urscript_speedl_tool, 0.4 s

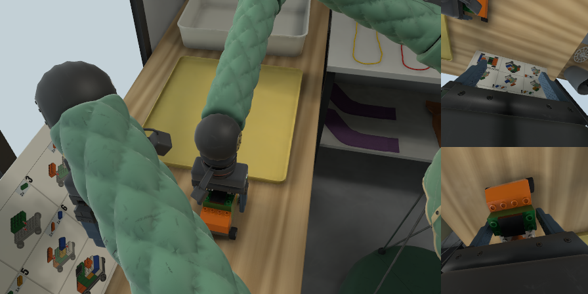R -19 728 519, 0 100 0, -97 0 23, 87. L -171 493 349, 0 100 0, -20 0 -98, 110. Camera 780, -2 73 69, 100 3 0

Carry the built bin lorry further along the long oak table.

speedl(in_tool([0.000, 0.000, -0.208, 0.00, 0.00, 0.00]), a=5) # right
rq_move(54) # right
speedl(in_tool([0.001, 0.000, -0.001, 0.00, 0.00, 0.00]), a=5) # left
rq_move(0) # left
